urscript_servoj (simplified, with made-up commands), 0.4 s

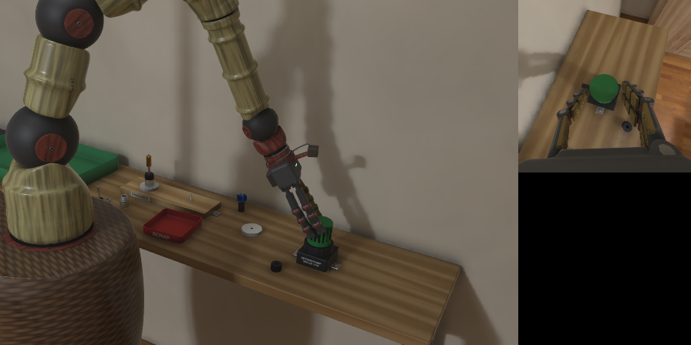R joints 10 17 35 103 -93 20 -51, 599 -200 114, 33 -41 -85, -77 -64 1, 73. Torso joints 260. Camera -360 -995 792, 63 66 -41, 74 -67 5
servoj([0.1804, 0.3011, 0.6082, 1.8022, -1.6224, 0.3527, -0.8970])
rq_move(113)
set_torso([0.260])

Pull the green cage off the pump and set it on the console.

servoj([0.1947, 0.3280, 0.6610, 1.7373, -1.6869, 0.3471, -0.8433])
rq_move(114)
